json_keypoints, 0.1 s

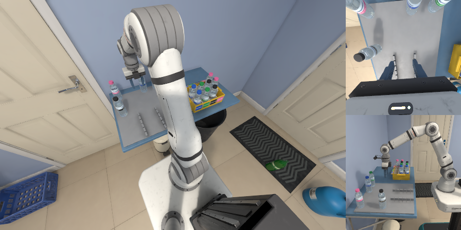R 598 6 232, 4 -1 -100, -6 -100 1, 50. Base. Camera -12 113 692, 52 -30 -80, -50 -86 0
{"arm": {"points": [593.3, 6.6, 352.2, 600.1, 40.8, 232.1, 595.9, -29.4, 232.5]}, "base": [0.0, 0.0, 0.000]}

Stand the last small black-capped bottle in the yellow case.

{"arm": {"points": [603.1, 62.7, 352.6, 608.4, 97.8, 232.8, 604.2, 27.6, 232.6]}}
